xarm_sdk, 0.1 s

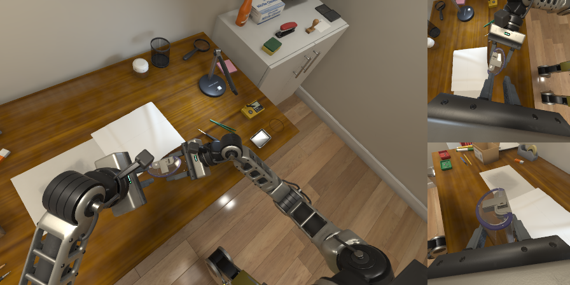R 520 -86 119, 39 70 -60, 92 -34 20, 49. L 501 -1 251, 10 -57 -81, -94 20 -26, 21. Camera 340 73 780, 22 -44 -87, -63 -75 22
right.set_servo_cartesian([519.6, -86.1, 118.9, 161.6, -50.5, 84.4])
right.set_gripper_position(380)
left.set_servo_cartesian([501.0, -1.0, 251.4, -162.2, -31.1, -111.5])
left.set_gripper_position(160)

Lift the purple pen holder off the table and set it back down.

right.set_servo_cartesian([512.8, -88.0, 135.4, 160.3, -43.8, 88.1])
right.set_gripper_position(301)
left.set_servo_cartesian([513.7, -13.5, 227.8, -163.2, -29.2, -112.3])
